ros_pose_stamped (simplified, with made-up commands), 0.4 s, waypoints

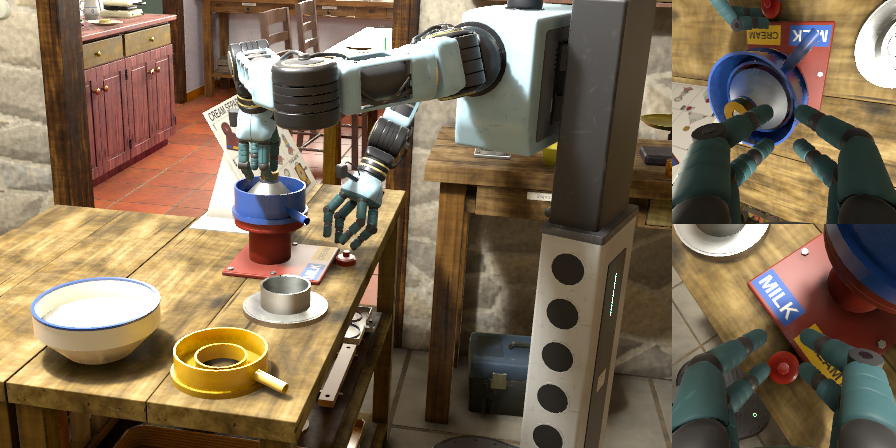R 343 120 60, 13 53 -84, 97 -24 1, 28, tips 18 -23 131, 19 22 131, -19 22 131, -19 -22 131. L 438 254 212, 13 -28 -95, -38 87 -31, 18, tips 19 17 131, 19 -17 131, -19 -17 131, -19 17 131. Base. Camera -511 1436 631, 52 -79 -33, -83 -56 2
right_pose: {position: {x: 0.3428, y: 0.1201, z: 0.0603}, orientation: {x: -0.754, y: -0.593, z: -0.225, w: 0.173}}
right_gripper: {position: 0.0284}
right_thumb: {thumb_x: 0.0185, thumb_y: -0.0226, thumb_z: 0.1312}
right_index: {index_x: 0.0186, index_y: 0.0220, index_z: 0.1311}
right_middle: {middle_x: -0.0186, middle_y: 0.0221, middle_z: 0.1308}
right_ring: {ring_x: -0.0186, ring_y: -0.0218, ring_z: 0.1308}
left_pose: {position: {x: 0.4379, y: 0.2540, z: 0.2120}, orientation: {x: -0.202, y: 0.967, z: -0.154, w: 0.033}}
left_gripper: {position: 0.0179}
left_thumb: {thumb_x: 0.0188, thumb_y: 0.0169, thumb_z: 0.1310}
left_index: {index_x: 0.0186, index_y: -0.0173, index_z: 0.1313}
left_middle: {middle_x: -0.0186, middle_y: -0.0173, middle_z: 0.1313}
left_ring: {ring_x: -0.0186, ring_y: 0.0170, ring_z: 0.1309}
base: {forward: 0.0000, left: 0.0000, turn_left: 0.000}

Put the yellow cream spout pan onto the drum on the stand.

right_pose: {position: {x: 0.3430, y: 0.1202, z: 0.0603}, orientation: {x: -0.754, y: -0.593, z: -0.225, w: 0.173}}
right_gripper: {position: 0.0283}
right_thumb: {thumb_x: 0.0186, thumb_y: -0.0228, thumb_z: 0.1312}
left_pose: {position: {x: 0.4371, y: 0.2558, z: 0.2139}, orientation: {x: -0.200, y: 0.967, z: -0.152, w: 0.033}}
left_gripper: {position: 0.0228}
left_thumb: {thumb_x: 0.0188, thumb_y: 0.0228, thumb_z: 0.1310}
left_index: {index_x: 0.0186, index_y: -0.0232, index_z: 0.1313}
left_middle: {middle_x: -0.0186, middle_y: -0.0232, middle_z: 0.1313}
left_ring: {ring_x: -0.0186, ring_y: 0.0230, ring_z: 0.1309}
base: {forward: 0.0000, left: -0.0001, turn_left: 0.000}
